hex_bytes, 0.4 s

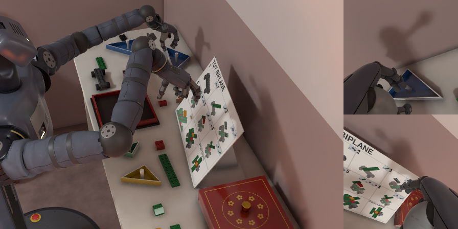R 30 973 1175, 0 100 0, 100 0 0, 96, tips 15 -12 123, 24 105 124, 6 106 125, -10 40 66, -21 39 60. L -1 1182 1776, 0 100 -1, -79 -1 -61, 30, tips 16 -25 124, 23 -69 125, 7 -70 125, -10 -40 65, -21 -39 59. Camera 1304, 1 67 75, 100 -1 0

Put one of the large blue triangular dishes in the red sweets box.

7FF8018008008008010008008008008008008008008008008008008008008008007085329E780A7F95CBA1B7F38498108017D180E8057D980880080080080080180E
